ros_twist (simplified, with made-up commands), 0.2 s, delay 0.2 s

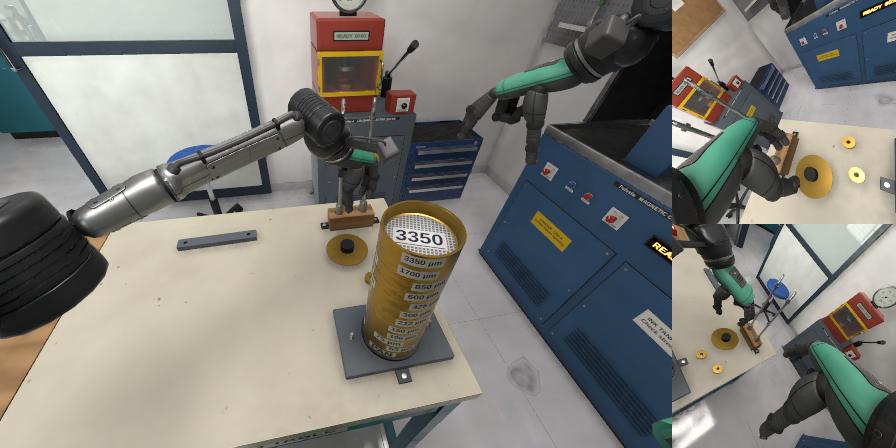R 514 -367 1108, -1 -1 -100, 87 48 -1, 96, tips 15 -12 123, 24 105 124, 6 106 125, -10 40 66, -21 39 60. L 563 -147 981, 0 -1 -100, -71 71 -1, 48, tips 15 -15 124, 24 -78 125, 7 -78 125, -10 -40 66, -22 -39 59. Base. Camera 132 -16 1321, 72 -15 -68, -18 -98 2

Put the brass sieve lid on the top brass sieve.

right_twist: {linear: {x: 0.000, y: 0.000, z: 0.000}, angular: {x: 0.00, y: 0.00, z: 0.00}}
right_gripper: {position: 0.096}
right_thumb: {thumb_x: 0.000, thumb_y: 0.000, thumb_z: 0.000}
right_index: {index_x: 0.000, index_y: 0.000, index_z: 0.000}
right_middle: {middle_x: 0.000, middle_y: 0.000, middle_z: 0.000}
right_ring: {ring_x: 0.000, ring_y: 0.000, ring_z: 0.000}
right_little: {little_x: 0.000, little_y: 0.000, little_z: 0.000}
left_twist: {linear: {x: 0.035, y: 0.014, z: -0.169}, angular: {x: 0.00, y: 0.00, z: 0.00}}
left_gripper: {position: 0.048}
left_thumb: {thumb_x: 0.000, thumb_y: 0.000, thumb_z: 0.000}
left_index: {index_x: 0.000, index_y: 0.000, index_z: 0.000}
left_middle: {middle_x: 0.000, middle_y: 0.000, middle_z: 0.000}
left_ring: {ring_x: 0.000, ring_y: 0.000, ring_z: 0.000}
left_little: {little_x: 0.000, little_y: 0.000, little_z: 0.000}
cmd_vel: {linear: {x: 0.000, y: 0.000}, angular: {z: 0.00}}
